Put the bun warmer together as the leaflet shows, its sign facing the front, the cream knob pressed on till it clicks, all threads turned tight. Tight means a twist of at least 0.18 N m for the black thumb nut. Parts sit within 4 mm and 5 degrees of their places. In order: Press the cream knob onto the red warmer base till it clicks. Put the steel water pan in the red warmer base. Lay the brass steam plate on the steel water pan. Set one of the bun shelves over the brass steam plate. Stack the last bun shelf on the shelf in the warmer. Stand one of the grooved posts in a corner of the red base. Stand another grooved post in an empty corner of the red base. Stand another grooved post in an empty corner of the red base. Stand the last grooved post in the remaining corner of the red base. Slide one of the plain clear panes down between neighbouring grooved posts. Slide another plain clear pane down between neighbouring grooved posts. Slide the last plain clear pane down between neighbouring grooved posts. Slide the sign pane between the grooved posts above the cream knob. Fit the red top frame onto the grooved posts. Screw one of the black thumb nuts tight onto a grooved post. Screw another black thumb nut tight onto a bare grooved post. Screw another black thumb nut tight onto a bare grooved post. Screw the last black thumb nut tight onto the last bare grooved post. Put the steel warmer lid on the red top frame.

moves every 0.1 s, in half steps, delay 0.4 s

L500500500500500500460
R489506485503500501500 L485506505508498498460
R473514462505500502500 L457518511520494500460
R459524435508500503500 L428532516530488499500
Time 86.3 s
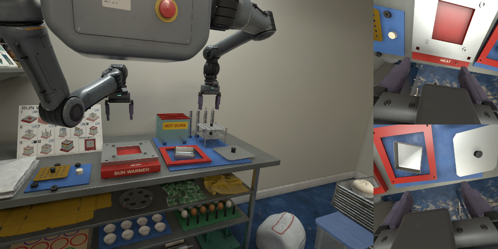C514 R531548530500600500593500537094e573450477 L421558486500600500593500537094e406532402

R447530419511500506500 L409538523539486499460
R441534411514500507500 L398540523538484500500
R438534410514500507500 L395540520528482503500
R436532411514500507500e498514501 L393542521518482505500
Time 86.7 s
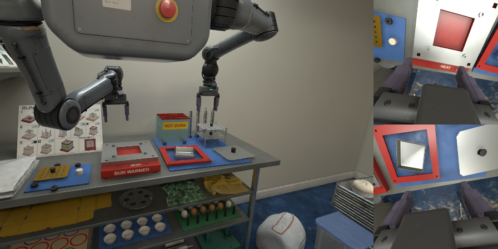C514 R527550524499600503593500537094e575451476 L414561488500600510592496539079e404533399

R438532410514500507500e488510512 L394544519509482505500
R441532411514500507500 L394544514494482501500
R440532409514500507500e469538523 L395544512479482497500
R437532412514500507500e459552530 L399544510468482493500
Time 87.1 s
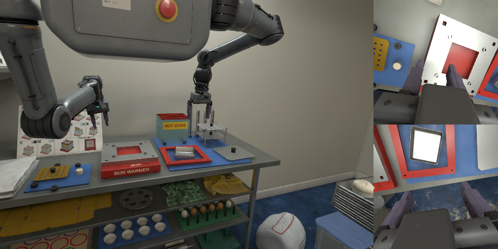C514 R514557505495599514593500537094e579455472 L392570493497594533586486549046e403537388

R440530413513500505500e442554541 L403542505463484491500
R451524428511498506500e440548532 L419534502467488491500
R465518448508498503500e458550519 L444522502476492491500
R484512470504500503500 L473514499486494493500
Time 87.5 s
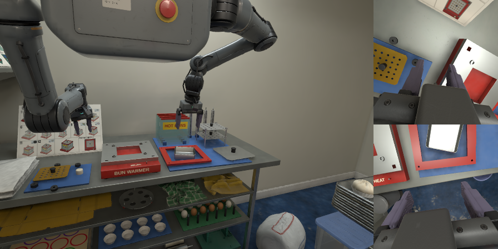C514 R500564484491596525593500536094e574460476 L369580496494597523579490561046e399535394

R493504490 L491504500
L500502500498500501500
hold
hold
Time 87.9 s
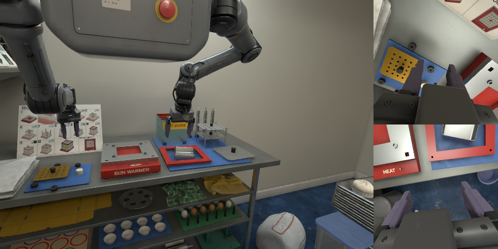C514 R491569470487594531593500537094e562472483 L354586496500600501573499568046e389525411

hold
B500499499
B501493496
B503482491
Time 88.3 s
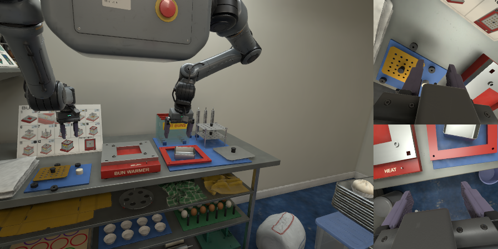C514 R490569470487594532593501537094e562473482 L353587497500600500573500569046e387523413

B505470485
B507460478
B509451473
B509444470
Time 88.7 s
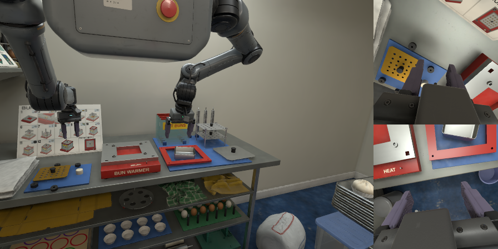C514 R492570470487594532593501536094e563473482 L355587498500600500573500568046e388523414

B510439468
L504502498 B510437467
B510437467
B509440469
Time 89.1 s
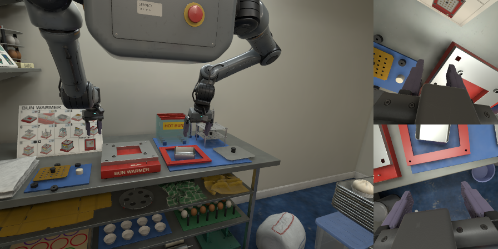C514 R515570478489594533596501529094e584473485 L381587516500600500578500563046e405523428

B508446471
B507454475
B506462480
B505472485
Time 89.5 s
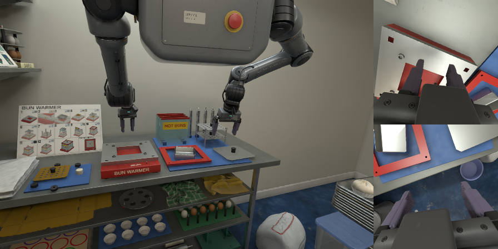C514 R550569487493594534598501519094e619473486 L420587537500600500584500555046e435523447

B503484491
B501495497
hold
hold
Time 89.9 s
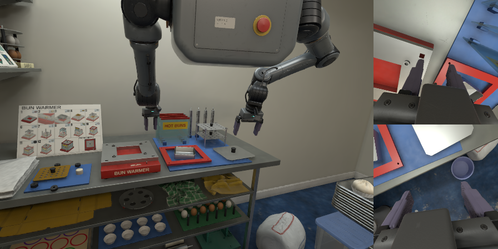C514 R575569490495594534599501512094e645473484 L449587550500600500588500548046e459523460

hold
hold
hold
L471504485500498500500
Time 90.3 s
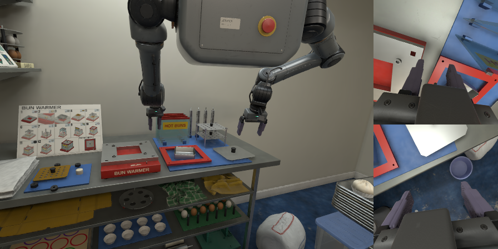C514 R578569490495594534599501511094e651473483 L452587551500600500588500548046e464523462

L444508469500494500500
L418512452500492500500
L409514441500490500500
L408516430500488500500
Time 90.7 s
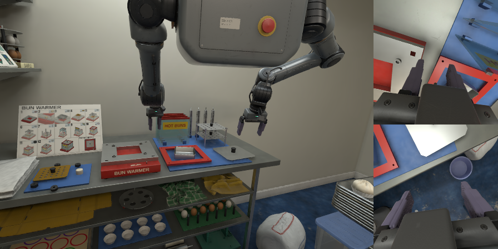C514 R578569490495594534599501511094e650473483 L452587551500600500588500548046e464523462

L413516423500488500500
L419516416500488500500
L424516412500488500500
L428516408498490501500
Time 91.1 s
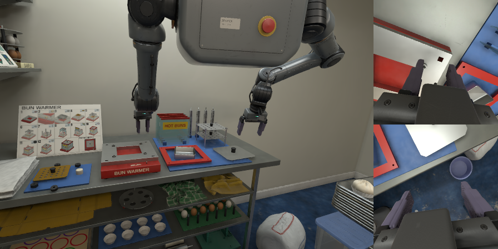C514 R578569490495594534599501511094e651473483 L434589540500600500584500554046e459528454

L432516406498490501500
L435516404500488500500
L438516401500488500500
L440516400498490501500
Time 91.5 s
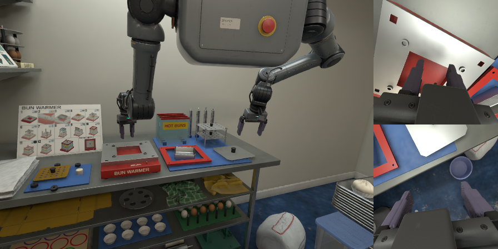C514 R578569490495594534599501511094e651473483 L416593521501600500579499561046e456533441

L441514402499490503500
L439514403501488502500
L438516401500488500500
L438520405500488500500
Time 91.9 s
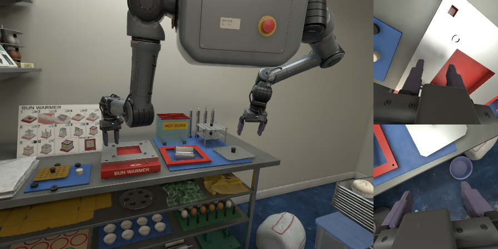C514 R578569490495594534599501511094e651473483 L402596499501600500574500567046e457537429

L441522415498490501500
L454522435498492501500
L467516458
L484510481500498500500
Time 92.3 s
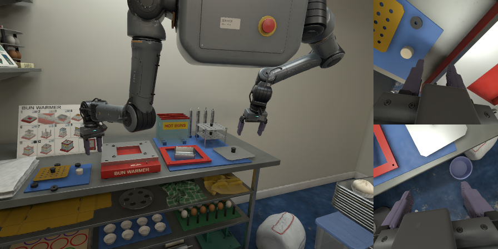C514 R578569490495594534599501511094e651473483 L388600477500600500568500574046e459538421

hold
hold
hold
L500530500
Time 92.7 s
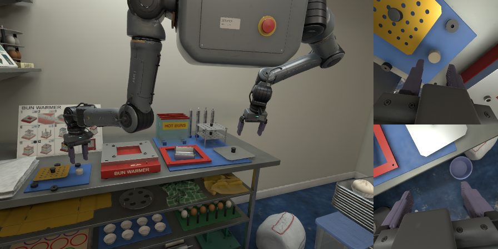C514 R578569490495594534599501511094e651473483 L379604464500600500564500577046e457538419

L500560500
L502562499
L501548502500500500460
L501528502500500500460
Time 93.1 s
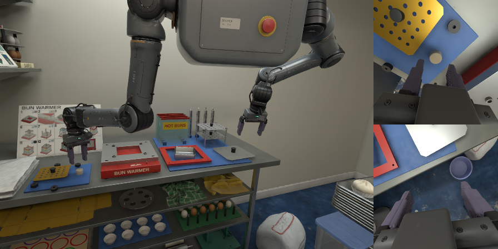C514 R578569490495594534599501511094e651473483 L379605464500600500564500577046e457538419

L500510500500500500460
L499502498500500500460
hold
hold
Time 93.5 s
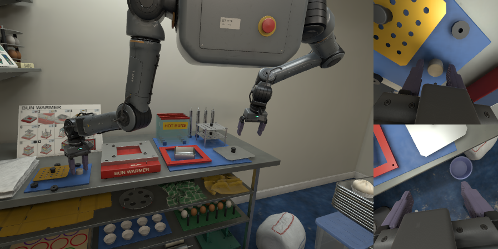C514 R578569490495594534599501511094e651473483 L379617465500600500564500577046e455538421

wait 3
L507472506
L520444515
L544434532
L568436546
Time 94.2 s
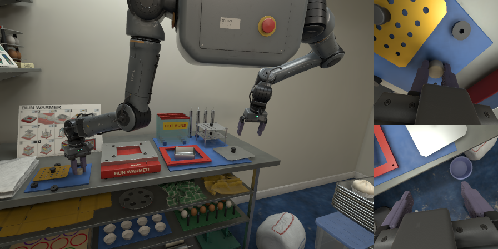C514 R578569490495594534599501511094e651473483 L379618464500600500564500577028e454538421

L588446547
L598460540500502500500
L608474527
L613482516
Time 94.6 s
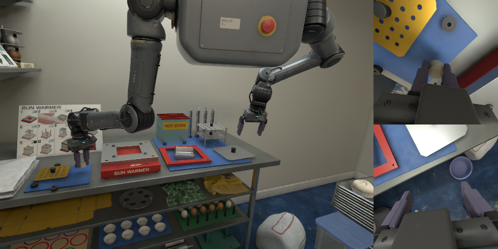C514 R578570490495594534599501511094e651473484 L384608468500600500564500577028e459539419

L615488506
L616492499499502498500
L615492495
L615492495
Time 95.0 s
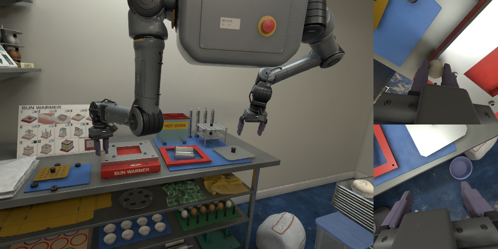C514 R578569490495594534599501511094e651473484 L405598477499600500564501577028e468539411

L611492497
L606494499
L577504499
L547514500
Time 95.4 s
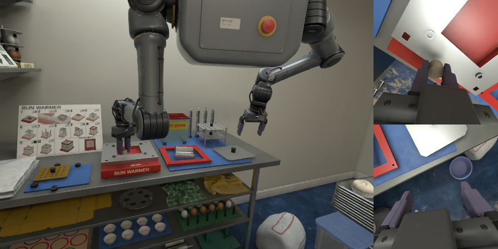C514 R578569490496594534599501511094e651473484 L430596477500600499565501576028e473538398

L520512500
L504504500502502499500
hold
L498500501500500500500
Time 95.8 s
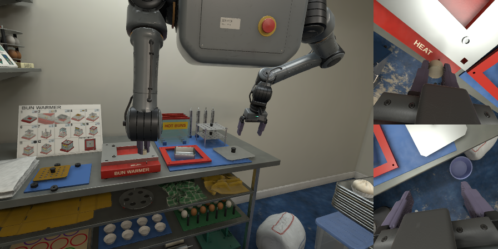C514 R578569490495594534599501511094e651473483 L452595476499600499565501576028e470536388

hold
L498504501
L500510500
L501512502
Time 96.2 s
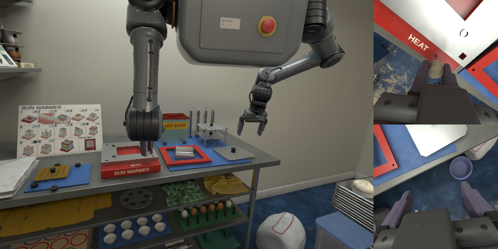C514 R578569490495594534599501511094e651473483 L455597476500600500566500576028e471536388

L499512503
L498510501
L498510501
L500512500
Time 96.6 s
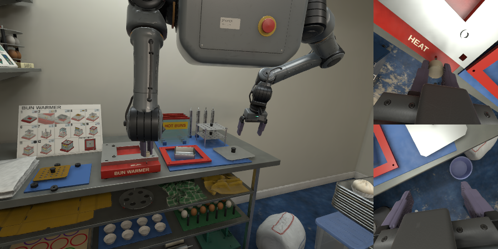C514 R578569490495594534599501511094e651473483 L455598476500600500565500576028e471536388

L500512500
L500510500
L498510501
L498512501
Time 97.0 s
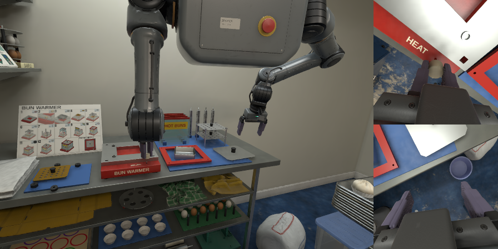C514 R578569490495594534599501511094e651473483 L455600476500600500565500576028e472536389

L500512500
L502510499
L500510500
L500512500
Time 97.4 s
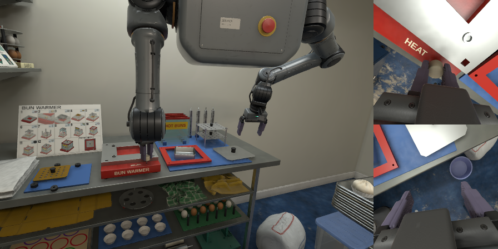C514 R578569490495594534599501511094e651473483 L454603477500600500565500576028e473536389

L500512500
L500510500
L498510501
L498510501
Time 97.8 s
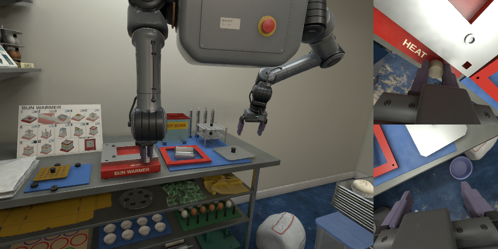C514 R578569490495594534599501511094e651473483 L454605477500600500565500576028e474536390

L500500500
hold
hold
hold
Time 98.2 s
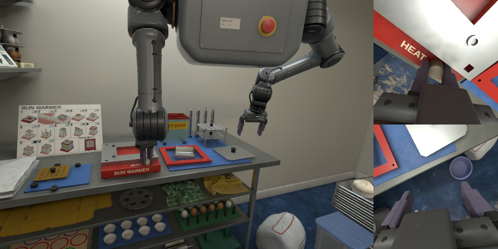C514 R578569490495594534599501511094e651473483 L454608477500600500565500576028e474536390

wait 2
L498506501
L498512501
L498518501
L498522501
L498524501
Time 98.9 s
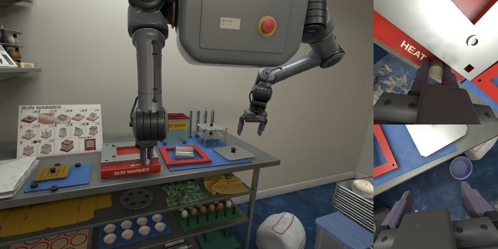C514 R578569490495594534599501511094e651473483 L455608476500600500565500576028e474536390

L498526501
L498528501
hold
hold
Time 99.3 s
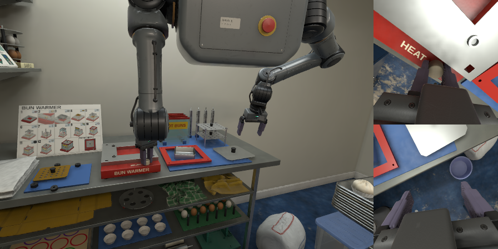C514 R578570490495594534599501511094e651473483 L455608476500600500565500576028e475536391

L498518501
L498508501
L498502501
L498496501
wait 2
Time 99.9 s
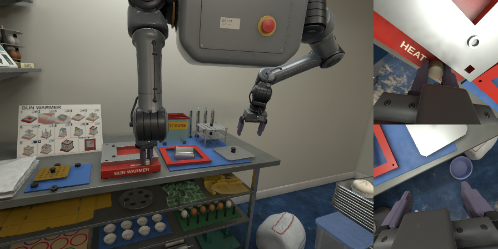C514 R578570490495594534599501511094e651473483 L454608476500600500565500576028e474536391

L500500500
hold
hold
hold
L500500500500500500518
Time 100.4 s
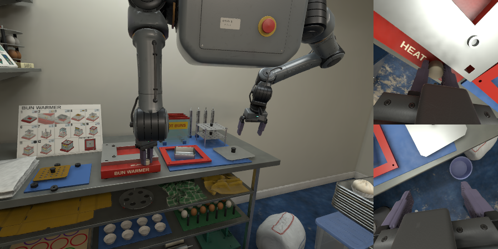C514 R578569490495594534599501511094e651473484 L454608476500600500565500576028e474536390

hold
hold
hold
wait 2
L501498506
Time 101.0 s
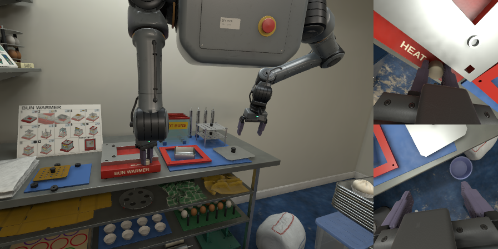C514 R578569490495594534599501511094e651473483 L454608476500600500565500576033e475536390

L505474511500504500500
L510446522500508500481
L525448554503520501500
L546468593504538500500
